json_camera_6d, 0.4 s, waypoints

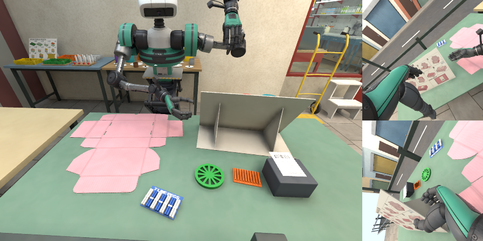R 42 -64 784, 99 9 -14, -14 88 -46, 52, tips 15 14 124, 21 80 125, 4 81 125, -12 81 122, -27 83 109. L 223 -375 814, 0 85 53, 5 -53 85, 96, tips 15 12 123, 21 -106 124, 4 -106 125, -13 -107 122, -28 -104 102. Base. Camera 1297, 1 -85 -53
{"right": {"position": [0.042, -0.064, 0.784], "rotation": [-0.081, -0.476, -0.876, -0.142, 0.875, -0.462], "gripper": 0.052, "thumb": [0.015, 0.014, 0.124], "index": [0.021, 0.080, 0.125], "middle": [0.004, 0.081, 0.125], "ring": [-0.012, 0.081, 0.122], "little": [-0.027, 0.083, 0.109]}, "left": {"position": [0.223, -0.375, 0.814], "rotation": [-0.999, -0.026, 0.045, 0.052, -0.529, 0.847], "gripper": 0.096, "thumb": [0.015, 0.012, 0.123], "index": [0.021, -0.106, 0.124], "middle": [0.004, -0.106, 0.125], "ring": [-0.013, -0.107, 0.122], "little": [-0.028, -0.104, 0.102]}, "base": [0.000, 0.000, 0.000]}

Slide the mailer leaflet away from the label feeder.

{"right": {"position": [0.052, -0.062, 0.782], "rotation": [-0.081, -0.476, -0.876, -0.144, 0.875, -0.462], "gripper": 0.040, "thumb": [0.015, 0.019, 0.124], "index": [0.021, 0.072, 0.125], "middle": [0.004, 0.072, 0.125], "ring": [-0.012, 0.073, 0.122], "little": [-0.027, 0.077, 0.109]}, "left": {"position": [0.223, -0.375, 0.814], "rotation": [-0.999, -0.026, 0.045, 0.052, -0.529, 0.847], "gripper": 0.096, "thumb": [0.015, 0.012, 0.123], "index": [0.021, -0.106, 0.124], "middle": [0.004, -0.106, 0.125], "ring": [-0.013, -0.107, 0.122], "little": [-0.028, -0.104, 0.102]}, "base": [0.000, 0.000, 0.000]}
